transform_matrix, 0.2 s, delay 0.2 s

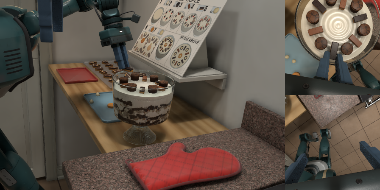R 280 -281 394, 0 1 -100, 0 -100 -1, 110. L 441 65 239, 29 -23 -93, -63 -77 0, 14. Camera 391 -877 487, 12 93 -35, 99 -10 7
right matrix: 1.000 0.001 0.000 0.280 0.001 -1.000 0.007 -0.281 0.000 -0.007 -1.000 0.394; gripper: 0.110
left matrix: 0.715 -0.635 0.292 0.441 -0.590 -0.773 -0.235 0.065 0.375 -0.004 -0.927 0.239; gripper: 0.014

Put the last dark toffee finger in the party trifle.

right matrix: 1.000 0.001 -0.001 0.280 0.001 -1.000 0.007 -0.281 -0.001 -0.007 -1.000 0.394
left matrix: 0.713 -0.637 0.292 0.441 -0.591 -0.771 -0.238 0.063 0.377 -0.003 -0.926 0.205; gripper: 0.011
